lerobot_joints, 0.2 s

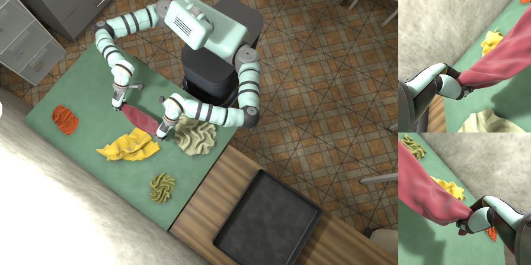R joints 115 59 -58 100 104 -112 100, 657 -116 131, 0 0 -100, 100 0 0, 0, tips 13 33 104, 14 46 105, 3 43 105. L joints 125 62 -72 100 105 -101 98, 656 113 131, 1 0 -100, -100 0 -1, 0, tips 16 -36 103, 19 -47 106, 5 -40 103. Torso joints 39. Base. Camera 787 403 1245, -20 -15 -97, -57 82 -1
{"right_j1.pos": 115.3, "right_j2.pos": 59.2, "right_j3.pos": -57.7, "right_j4.pos": 99.7, "right_j5.pos": 103.9, "right_j6.pos": -112.0, "right_j7.pos": 100.3, "right_grip.pos": 0, "right_thumb_x.pos": 13.4, "right_thumb_y.pos": 32.7, "right_thumb_z.pos": 103.8, "right_index_x.pos": 13.9, "right_index_y.pos": 46.4, "right_index_z.pos": 104.8, "right_middle_x.pos": 3.0, "right_middle_y.pos": 43.1, "right_middle_z.pos": 104.6, "left_j1.pos": 124.9, "left_j2.pos": 62.4, "left_j3.pos": -71.9, "left_j4.pos": 100.3, "left_j5.pos": 104.6, "left_j6.pos": -100.8, "left_j7.pos": 98.3, "left_grip.pos": 0, "left_thumb_x.pos": 16.1, "left_thumb_y.pos": -36.1, "left_thumb_z.pos": 103.1, "left_index_x.pos": 18.9, "left_index_y.pos": -46.7, "left_index_z.pos": 106.1, "left_middle_x.pos": 4.6, "left_middle_y.pos": -40.1, "left_middle_z.pos": 103.4, "t1.pos": 38.8, "forward.pos": 0.0, "left.pos": 0.0, "turn_left.pos": 0.0}

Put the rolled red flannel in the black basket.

{"right_j1.pos": 115.2, "right_j2.pos": 59.2, "right_j3.pos": -57.7, "right_j4.pos": 99.8, "right_j5.pos": 103.9, "right_j6.pos": -112.0, "right_j7.pos": 100.2, "right_grip.pos": 0, "right_thumb_x.pos": 15.6, "right_thumb_y.pos": 54.7, "right_thumb_z.pos": 93.8, "right_index_x.pos": 16.6, "right_index_y.pos": 31.6, "right_index_z.pos": 98.5, "right_middle_x.pos": 4.4, "right_middle_y.pos": 35.9, "right_middle_z.pos": 100.4, "left_j1.pos": 124.9, "left_j2.pos": 62.4, "left_j3.pos": -71.9, "left_j4.pos": 100.2, "left_j5.pos": 104.6, "left_j6.pos": -100.8, "left_j7.pos": 98.3, "left_grip.pos": 0, "left_thumb_x.pos": 15.9, "left_thumb_y.pos": -56.2, "left_thumb_z.pos": 93.1, "left_index_x.pos": 16.9, "left_index_y.pos": -29.2, "left_index_z.pos": 97.6, "left_middle_x.pos": 3.8, "left_middle_y.pos": -36.6, "left_middle_z.pos": 101.1, "t1.pos": 38.9, "forward.pos": 0.1, "left.pos": 3.6, "turn_left.pos": 0.0}
